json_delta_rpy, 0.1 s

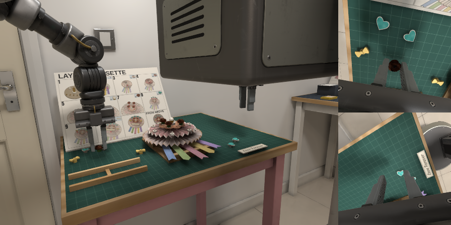R 378 -246 123, 0 0 -100, -97 23 0, 38. L 494 244 38, 0 0 -100, -4 -100 0, 24. Base. Camera -167 301 279, 89 -41 -22, -43 -90 -5

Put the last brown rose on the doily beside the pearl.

{"left": {"position": {"x": 0.7, "y": -23.6, "z": 13.1}, "rotation": {"roll": -0.1, "pitch": 0.0, "yaw": -4.1}, "grip": 0.18}}
